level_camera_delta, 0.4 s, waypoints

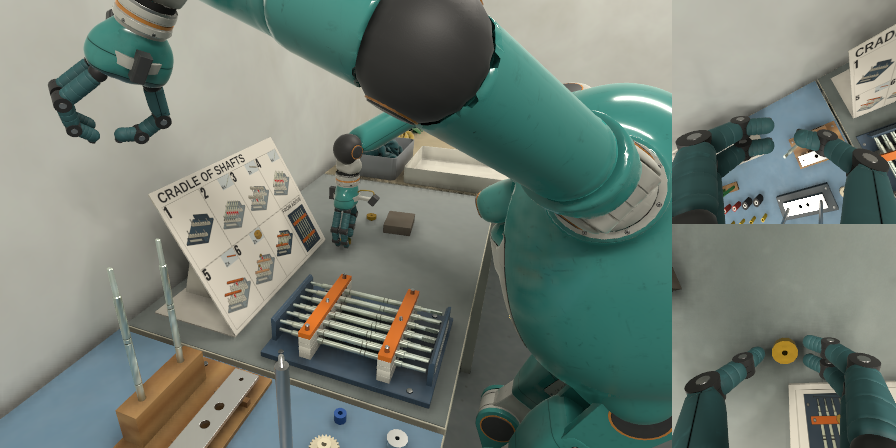R 31 531 1024, 0 100 1, -37 0 -93, 42, tips 0 -30 145, 12 29 147, -12 29 147. L -281 144 532, -51 86 10, 71 35 61, 19, tips 0 18 129, 12 -17 131, -12 -17 130. Base. Camera 554, 0 43 90, 100 -1 0

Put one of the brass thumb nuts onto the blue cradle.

R500507500500500500499t500502500i500498500m500498500 L501500500500500500499t500500500i500500500m500500500 B500500500
